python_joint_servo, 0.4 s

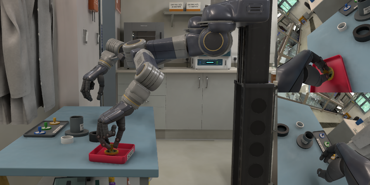R joints 26 72 -76 92 54 -71 29, 537 -15 121, 0 0 -100, 84 55 0, 24, tips 15 28 125, 24 66 126, 7 66 125, -10 40 66, -22 39 59. L joints -20 81 108 112 -36 -80 -98, 424 374 37, 0 0 -100, -100 -9 0, 5, tips 15 -36 125, 24 -56 126, 6 -56 125, -10 -41 62, -21 -39 56. Torso joints 580. Base. Camera 321 1344 331, 2 -99 -14, -100 -2 0
right.servo_j([0.460, 1.250, -1.325, 1.612, 0.943, -1.246, 0.507])
right.gripper.move(0.024)
right.move_thumb(0.015, 0.028, 0.125)
right.move_index(0.024, 0.066, 0.126)
right.move_middle(0.007, 0.066, 0.125)
right.move_ring(-0.010, 0.040, 0.066)
right.move_little(-0.022, 0.039, 0.059)
left.servo_j([-0.354, 1.411, 1.891, 1.958, -0.635, -1.394, -1.713])
left.gripper.move(0.005)
left.move_thumb(0.015, -0.036, 0.125)
left.move_index(0.024, -0.056, 0.126)
left.move_middle(0.006, -0.056, 0.125)
left.move_ring(-0.010, -0.041, 0.062)
left.move_little(-0.021, -0.039, 0.056)
torso.move(0.580)
base.move(0.000, 0.000, 0.000)

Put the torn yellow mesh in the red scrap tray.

right.servo_j([0.459, 1.252, -1.323, 1.611, 0.946, -1.248, 0.507])
right.move_middle(0.007, 0.067, 0.125)
right.move_ring(-0.010, 0.040, 0.065)
right.move_little(-0.021, 0.039, 0.059)
left.servo_j([-0.352, 1.407, 1.909, 1.950, -0.623, -1.379, -1.724])
left.gripper.move(0.009)
left.move_thumb(0.015, -0.034, 0.125)
left.move_index(0.024, -0.058, 0.126)
left.move_middle(0.007, -0.059, 0.125)
left.move_ring(-0.010, -0.041, 0.063)
torso.move(0.579)
